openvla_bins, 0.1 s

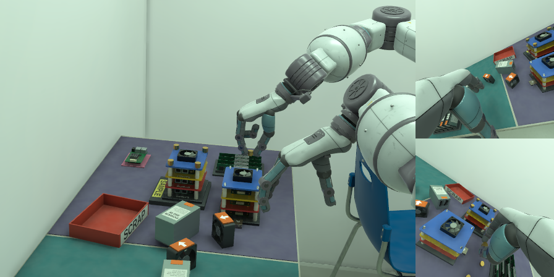R 119 30 1485, -9 93 36, -99 -13 7, 2, tips 22 43 153, 24 75 154, 9 55 84. L 187 127 1129, -5 93 36, 99 0 16, 119, tips 22 14 152, 30 -130 154, 6 -130 154. Camera 695, 5 -93 -36

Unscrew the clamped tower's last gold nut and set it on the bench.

127 137 138 128 128 129 0 128 129 128 128 127 128 128 128 127 128 128 128 128 128 128 255 128 128 128 128 128 128 128 128 128
